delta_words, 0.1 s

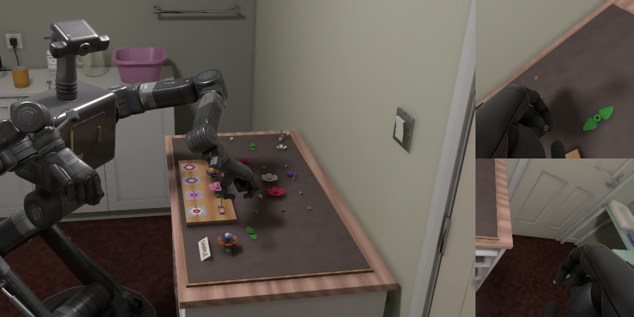R -339 633 1067, 0 100 0, 88 0 -47, 14, tips 17 27 106, 18 67 108, 6 43 74, -10 40 66, -21 39 60. L 19 791 1373, 0 100 1, -97 0 -23, 11, tips 17 -28 106, 18 -66 108, 6 -44 74, -10 -40 66, -21 -39 59. Base. Camera 893, 1 43 90, 100 -2 0

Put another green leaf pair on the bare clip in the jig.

R right 0 tipaway 0 close 1i500500500m500500500r500500500l500500501 L right 26 down 30 near 32 ccw 3 open 1t500500500i500501500m500500500r500500499l500500500 B500500500
